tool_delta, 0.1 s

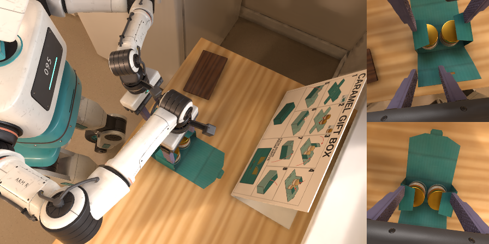R -33 847 290, 1 100 0, -52 0 -85, 104. L -104 855 383, 23 96 -14, -53 0 -85, 49. Base. Camera 925, -3 92 39, 100 3 0

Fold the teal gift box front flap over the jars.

R500500501500500500500 L500500500500500500515 B500500500
